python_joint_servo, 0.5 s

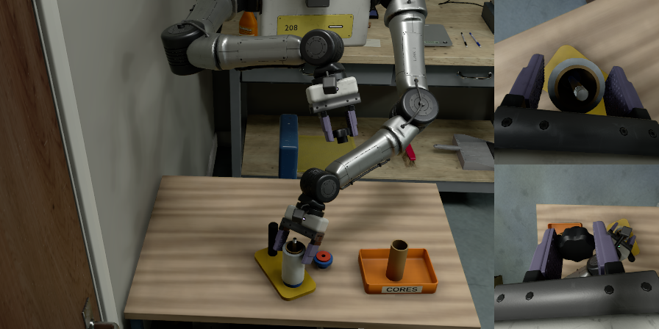R joints 89 20 -78 86 -116 77 -117, 654 -23 1335, 53 20 -82, 10 -98 -17, 38. L joints 55 3 -83 62 -144 43 32, 615 -101 973, 50 -39 -78, -62 -78 0, 69. Torso joints 550. Base. Camera 1683 -249 2004, -81 3 -58, 4 100 -1
right.servo_j([1.558, 0.350, -1.354, 1.500, -2.024, 1.352, -2.049])
right.gripper.move(0.038)
left.servo_j([0.953, 0.059, -1.444, 1.079, -2.513, 0.743, 0.562])
left.gripper.move(0.069)
torso.move(0.550)
base.move(0.000, 0.000, 0.000)

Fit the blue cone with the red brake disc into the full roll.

right.gripper.move(0.031)
left.servo_j([0.947, 0.205, -1.416, 1.405, -2.589, 0.932, 0.698])
